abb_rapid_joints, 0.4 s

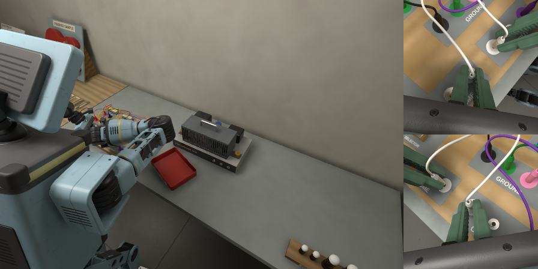R joints 101 14 -103 113 36 -70 83, 450 64 60, 54 32 -78, 49 -87 -1, 9. L joints 99 50 -94 108 92 -51 -25, 480 133 61, 11 -52 -85, -98 -19 -1, 9. Torso joints 456. Base. Camera -203 -602 864, 70 16 -70, 22 -98 -1
T_ROB_R: MoveAbsJ [101.5,13.8,-103.4,113.4,36.2,-70.1,83.4], vmax, fine, tool0;
T_ROB_R: g_MoveTo 8.9;
T_ROB_L: MoveAbsJ [98.9,49.6,-93.6,108.0,91.5,-50.9,-25.1], vmax, fine, tool0;
T_ROB_L: g_MoveTo 8.9;
Set_torso [455.8];
Set_base [0.0,0.0,0.0];

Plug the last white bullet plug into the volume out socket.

T_ROB_R: MoveAbsJ [99.9,13.5,-104.2,112.2,34.5,-69.8,83.7], vmax, fine, tool0;
T_ROB_R: g_MoveTo 0.0;
T_ROB_L: MoveAbsJ [97.3,49.3,-94.0,106.9,90.6,-49.7,-26.0], vmax, fine, tool0;
T_ROB_L: g_MoveTo 0.0;
Set_base [0.1,0.0,0.0];
